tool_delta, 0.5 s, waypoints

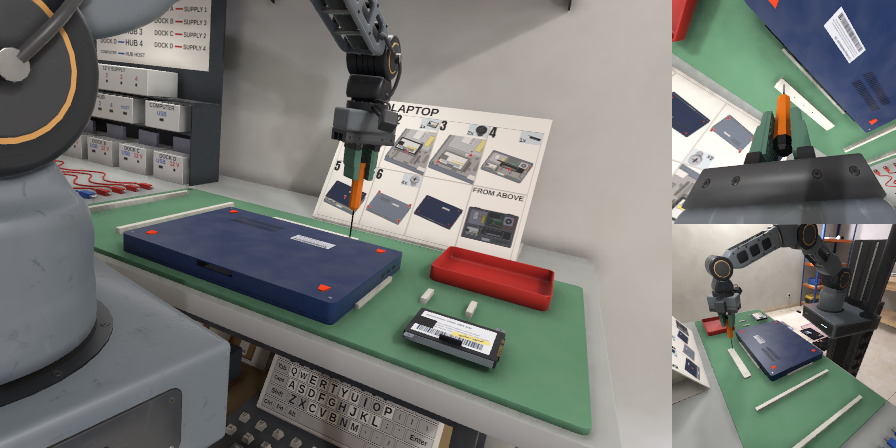R 53 117 771, 0 100 0, -90 0 -44, 18. Base. Camera 257, 3 27 96, 99 -12 0

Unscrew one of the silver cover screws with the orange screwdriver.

R533520465500500583491 B500500500
